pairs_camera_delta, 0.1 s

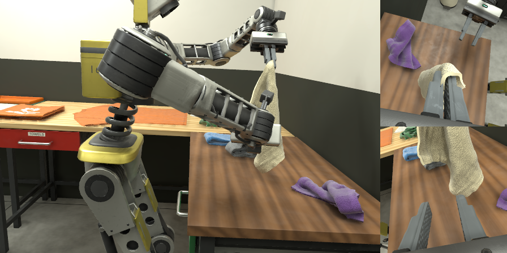R 171 34 818, 18 17 97, 98 8 -20, 34. L 252 -189 959, -2 89 -45, -100 -4 -3, 4. Base. Camera 1184, 5 -97 -22

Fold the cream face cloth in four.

R: position x=-7 y=-3 z=+18 rotation rx=+2.9 ry=+2.3 rz=-0.2 | L: position x=+0 y=+0 z=+0 grip=+2 | base forward=+0 left=+0 turn_left=+0.0
